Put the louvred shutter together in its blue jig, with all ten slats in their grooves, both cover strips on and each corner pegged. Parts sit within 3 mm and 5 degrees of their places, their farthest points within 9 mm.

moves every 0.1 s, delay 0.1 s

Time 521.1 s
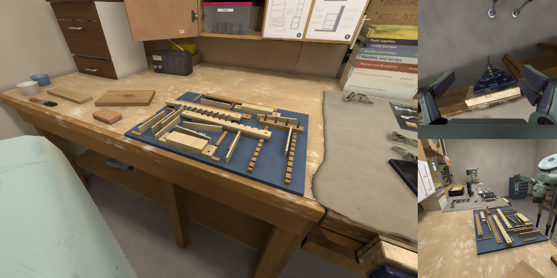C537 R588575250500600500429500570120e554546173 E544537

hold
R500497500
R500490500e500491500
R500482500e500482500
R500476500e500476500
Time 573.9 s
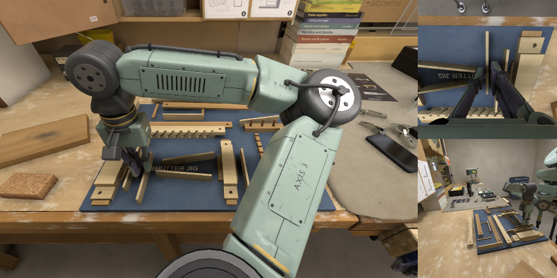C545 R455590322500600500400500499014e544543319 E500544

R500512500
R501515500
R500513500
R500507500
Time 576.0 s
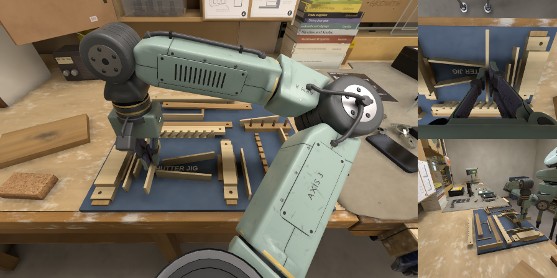C545 R465583322499600500400499499005e552545313 E500544

R557499505e541504453
R558501505e538497445
R557500505e533502448
R558500505e528502447
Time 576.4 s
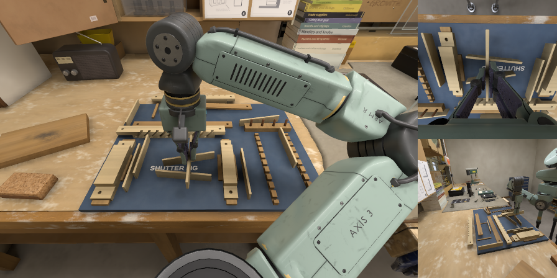C545 R488581325499600500400499499005e569547295 E500544

R558501505e522498445
R557502505e517498448
R554505504e512500454
R549516504e510504459
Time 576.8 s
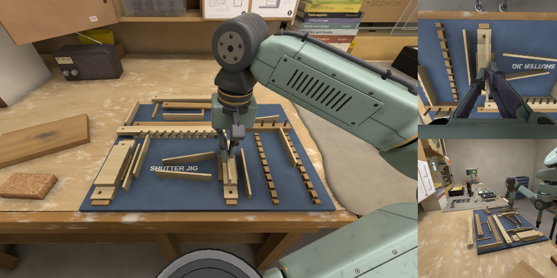C545 R512582327499600500400499499005e579548273 E500544

R541525504e509510469
R525527502e505506479
R510522501e501497486
R502513500e498493492
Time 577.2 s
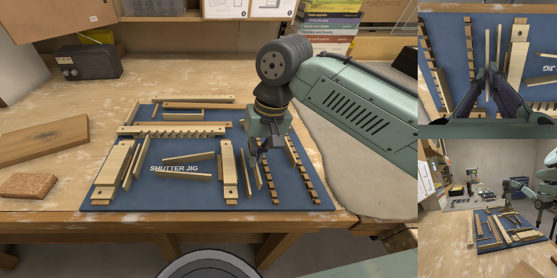C545 R528590328499600500400499499005e583551259 E500544

hold
hold
hold
R500503500
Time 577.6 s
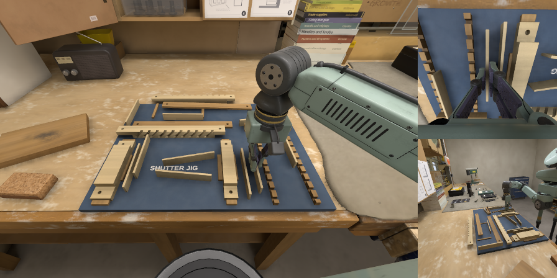C545 R529593328500600500400500499005e582549257 E500544

R500506501
R500506501
R500504500
hold
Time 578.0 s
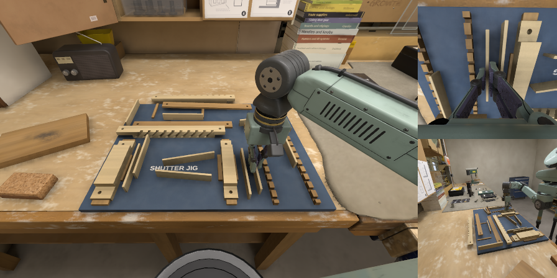C545 R529595328500600500400500499005e583550257 E500544

hold
hold
R500500500500500500510
R500501500500500500508
hold
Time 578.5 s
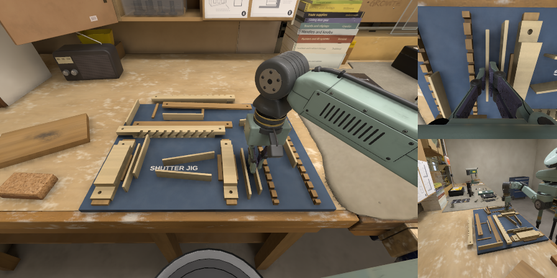C545 R529595328500600500400500499006e583550257 E500544

hold
hold
hold
R499492500
R497485501
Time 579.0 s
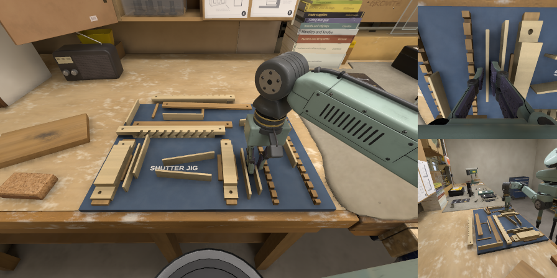C545 R529595328500600500400500499014e583550257 E500544

R487481505
R474481509e490480522
R461488513e486477531
R453495515e484482540
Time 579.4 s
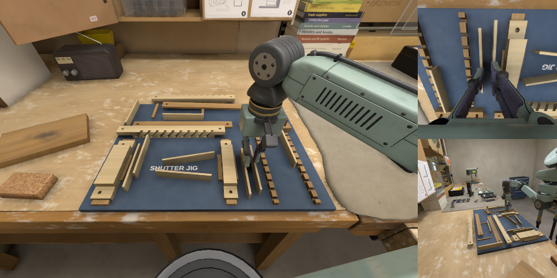C545 R524589330500600500400500499014e580546262 E500544

R450500516e485497550
R449500517e482499552
R450501517e479503553
R450500517e475504552
